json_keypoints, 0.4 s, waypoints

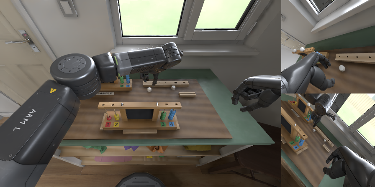R 360 -329 224, 0 0 -100, 96 27 1, 5, tips 15 32 125, 16 61 125, 6 44 74, -10 40 66, -21 39 60. L 604 -53 121, -1 1 -100, -77 -63 0, 40, tips 15 -17 124, 23 -72 125, 6 -72 125, -10 -40 65, -21 -39 59. Base. Head 0 37. Camera 159 -3 488, 69 0 -72, 0 -100 0
{"right": {"points": [359.0, -330.0, 344.1, 347.5, -332.8, 224.0, 371.6, -326.2, 224.2], "thumb": [14.6, 32.2, 124.9], "index": [15.8, 60.8, 125.1], "middle": [6.2, 43.7, 74.3], "ring": [-9.9, 40.2, 66.3], "little": [-21.4, 38.8, 59.6]}, "left": {"points": [604.4, -53.9, 241.1, 580.2, -72.1, 121.2, 626.8, -33.9, 121.1], "thumb": [15.1, -16.7, 124.0], "index": [23.4, -72.0, 125.1], "middle": [6.1, -71.9, 125.0], "ring": [-9.9, -40.1, 65.4], "little": [-21.5, -39.2, 59.3]}, "base": [0.0, 0.0, 0.000], "head": [-0.001, 0.647]}

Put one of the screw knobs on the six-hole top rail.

{"right": {"points": [359.0, -330.0, 344.1, 347.5, -332.8, 224.1, 371.6, -326.1, 224.2], "thumb": [14.5, 32.3, 124.9], "index": [15.2, 61.3, 125.6], "middle": [6.1, 43.6, 74.0], "ring": [-9.9, 40.2, 66.4], "little": [-20.7, 38.8, 59.1]}, "left": {"points": [637.1, -64.8, 187.2, 618.0, -86.3, 67.0, 656.1, -41.0, 67.4], "thumb": [15.1, -19.7, 124.0], "index": [23.5, -74.0, 125.5], "middle": [6.1, -73.9, 125.2], "ring": [-9.7, -40.2, 66.8], "little": [-21.4, -39.3, 59.5]}, "base": [0.1, -0.1, 0.000]}
